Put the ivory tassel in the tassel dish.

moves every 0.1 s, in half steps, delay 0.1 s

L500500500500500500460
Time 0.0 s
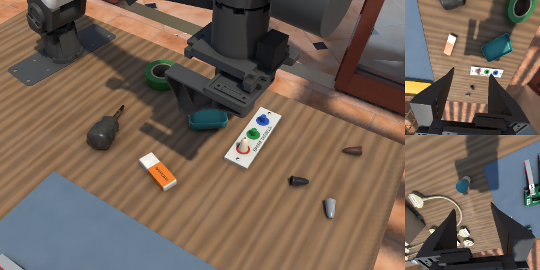C549 R408584228500600501563499577075 L503585341499600500565501576075

L509502499500500500460
L525504497502500501468
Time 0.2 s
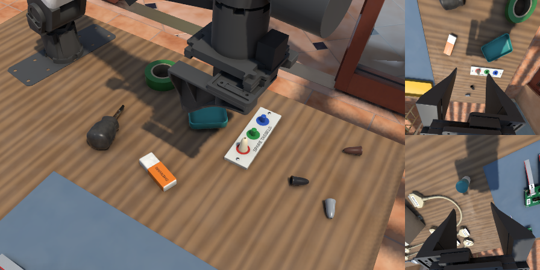C549 R408584228500600501563499577075 L503585341499600500564501576042

L549510489500500500500
L574518485498500499500
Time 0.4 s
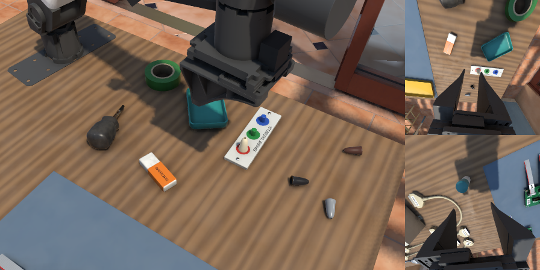C549 R408584228500600501563499577075 L506585340499600500565501576032

L580536487500500500500
L570556490504500506500
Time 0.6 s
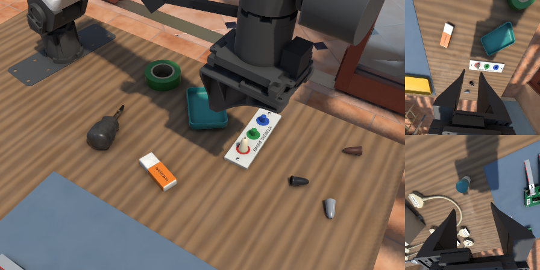C549 R408584228500600501563499577075 L513588338500600499565501576032

L547566494505500508500
L526562499
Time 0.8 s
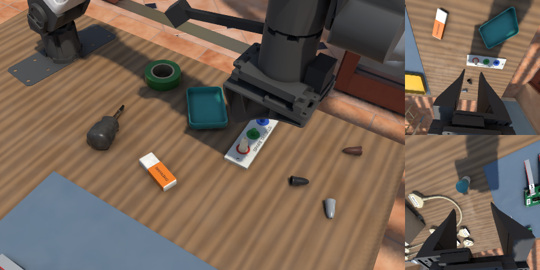C549 R408584228500600501563499577075 L518593338497600501564501577032

L515544501503500503500
L508526501
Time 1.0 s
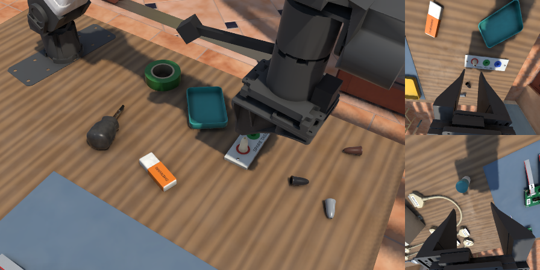C549 R408584228500600501563499577075 L519596338497600501564501577032

hold
hold
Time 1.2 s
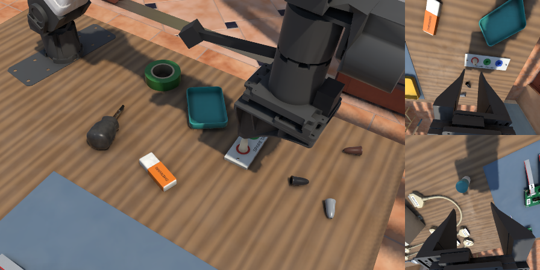C549 R408584228500600501563499577075 L519597337497600501564501577032

L500520506
L499532508
L500546513
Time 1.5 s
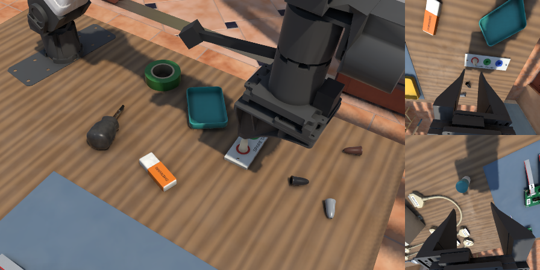C549 R408584228500600501563499577075 L519597337497600501564501577032

L499558515
L501560515
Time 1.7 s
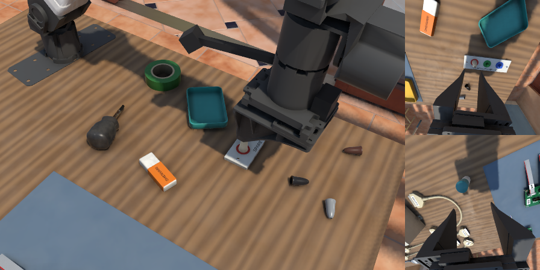C549 R408584228500600501563499577075 L519601338496600502564501577032

L500552511
L501540509
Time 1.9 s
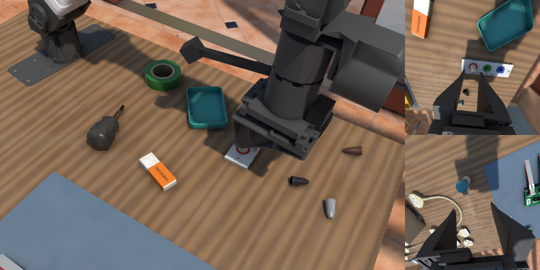C549 R408584228500600501563499577075 L519606339496600502564501577032

L500528506
hold
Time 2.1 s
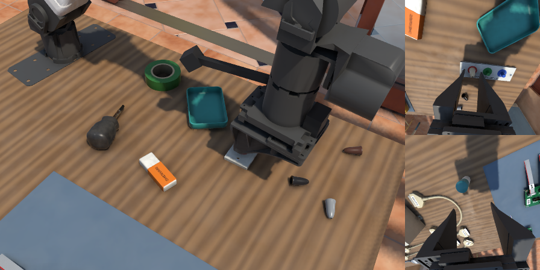C549 R408584228500600501563499577075 L519608339496600502564501577032

hold
hold
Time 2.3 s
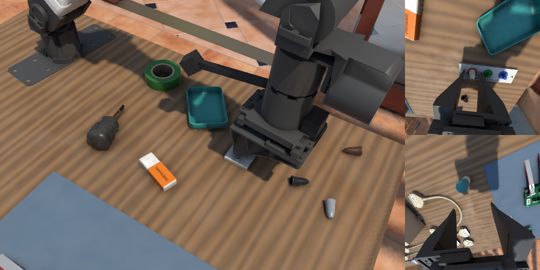C549 R408584228500600501563499577075 L519609340496600502564501577032

L500508504501500503477
hold
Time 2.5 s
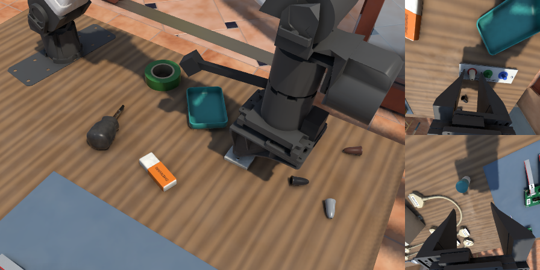C549 R408584228500600501563499577075 L519609340496600502564501577032

hold
hold
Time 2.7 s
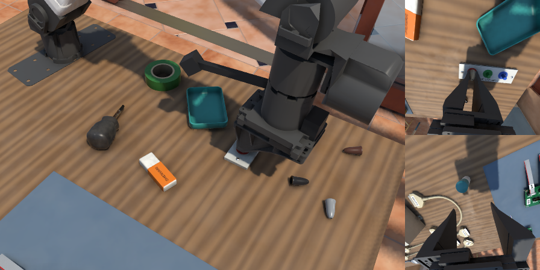C549 R408584228500600501563499577075 L519609340496600502564501577012

L502502505
L503476503502502501496
L502448505
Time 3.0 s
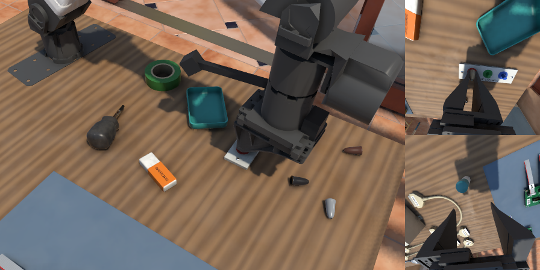C549 R408584228500600501563499577075 L519608340496600502564501577012

L494426521500500500500
L481422544500500500500
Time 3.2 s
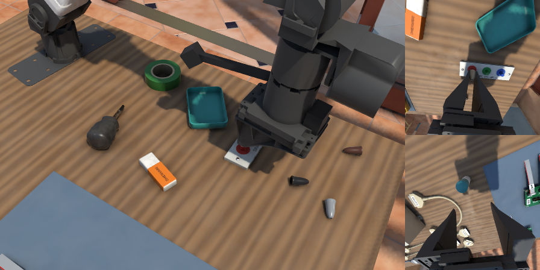C549 R408584228500600501563499577075 L518604341495600503564501576012

L467436571
L452462589
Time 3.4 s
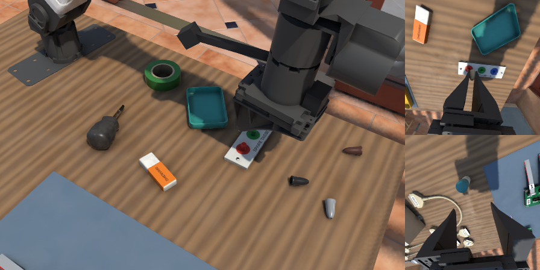C549 R408584228500600501563499577075 L516598346495600502564501577012

L446494593
L451520584
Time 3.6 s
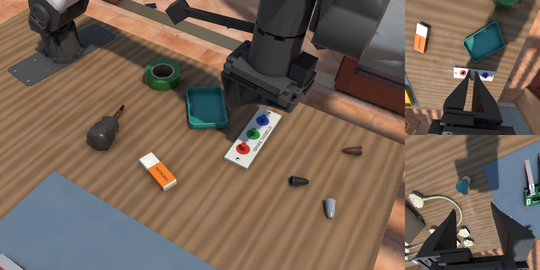C549 R408584228500600501563499577075 L512597353495600502564501577012

L469536559
L485540535
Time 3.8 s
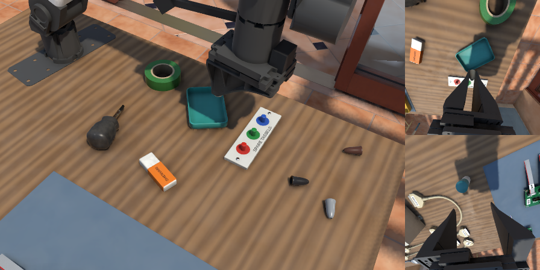C549 R408584228500600501563499577075 L508600359495600502564502577012

L496526518
L499510508
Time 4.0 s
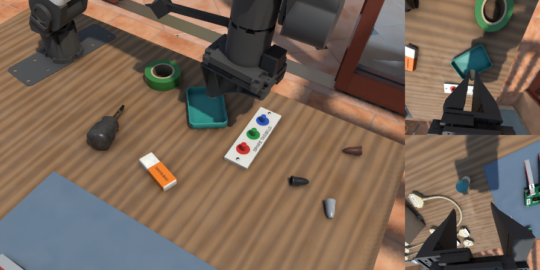C549 R408584228500600501563499577075 L507603361494600502564502577012

hold
hold
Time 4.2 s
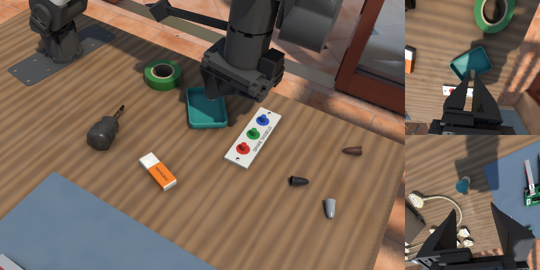C549 R408584228500600501563499577075 L507604361494600502564502577012

L499508504
L494522500
L492530499
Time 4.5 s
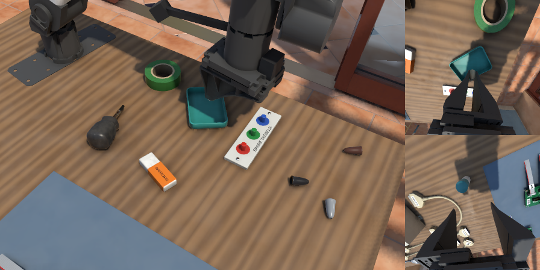C549 R408584228500600501563499577075 L507605360494600502565502576012

L492530499
L493526497
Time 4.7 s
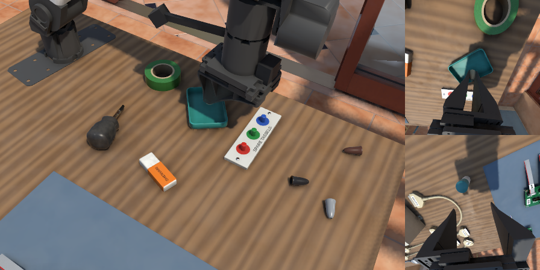C549 R408584228500600501563499577075 L506607361494600502564502576012

L491522496
hold
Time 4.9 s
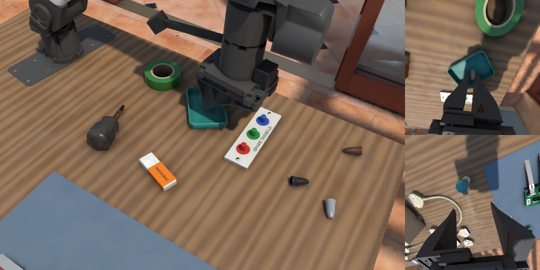C549 R408584228500600501563499577075 L506610360495600502564502576012

hold
L496510500500500500520
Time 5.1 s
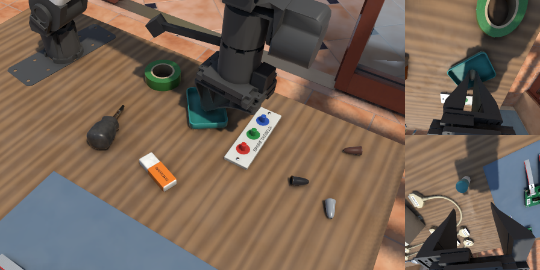C549 R408584228500600501563499577075 L506610360495600502565501576012

hold
hold
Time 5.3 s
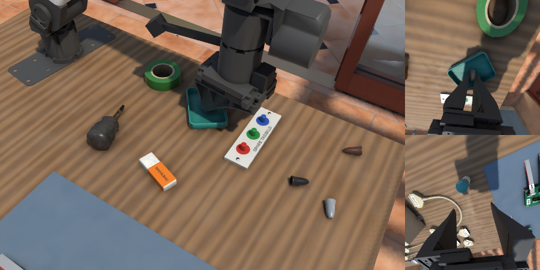C549 R408584228500600501563499577075 L506610360495600502565502576023

hold
L497502497
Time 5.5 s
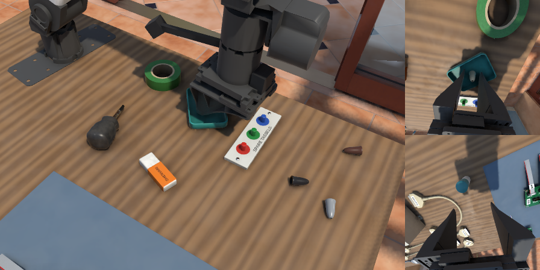C549 R408584228500600501563499577075 L505610360495600502565502576032

L498488499
L498472499
L499444497
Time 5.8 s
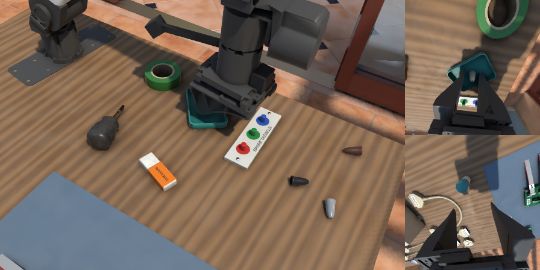C549 R408584228500600501563499577075 L504610361494600503565502576032

L504420495
L507406494
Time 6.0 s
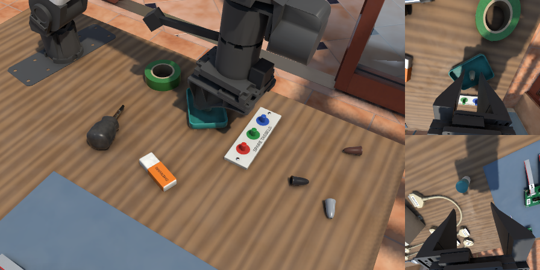C549 R408584228500600501563499577075 L504604361493600503565502576032

L504406495
L501418496
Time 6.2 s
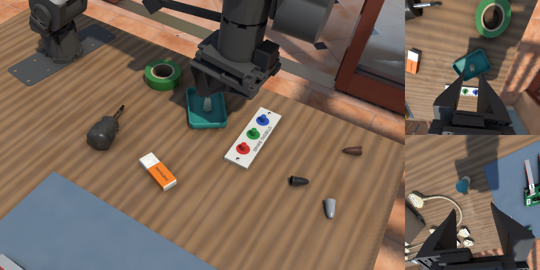C549 R408584228500600501563499577075 L505597361494600503565502576032

L501434496
L501456496
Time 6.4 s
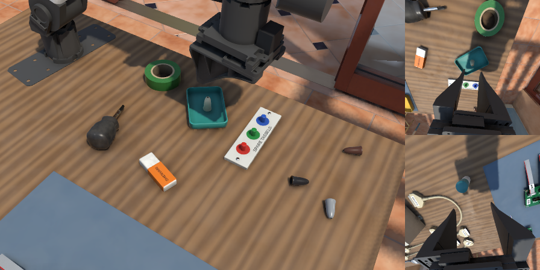C549 R408584228500600501563499577075 L505592361494600503565502576032

hold
hold
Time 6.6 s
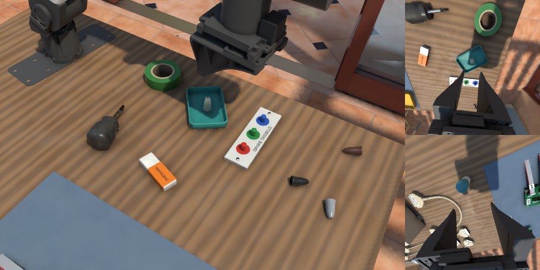C549 R408584228500600501563499577075 L505590361494600503565502576032

hold
hold
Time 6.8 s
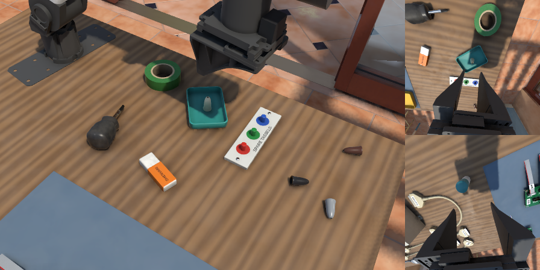C549 R408584228500600501563499577075 L505590361494600503565502576032

hold
hold
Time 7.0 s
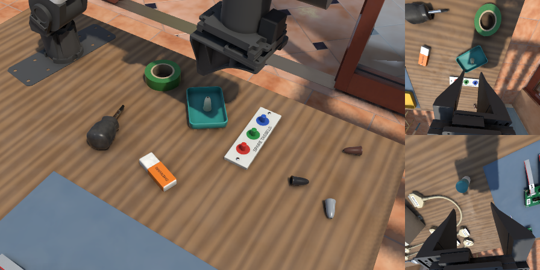C549 R408584228500600501563499577075 L505590361494600503565502576032

hold
hold
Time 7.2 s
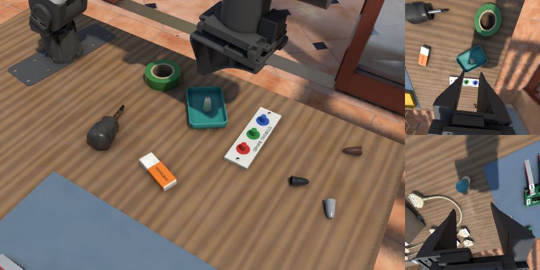C549 R408584228500600501563499577075 L505590361494600503565502576032

hold
hold
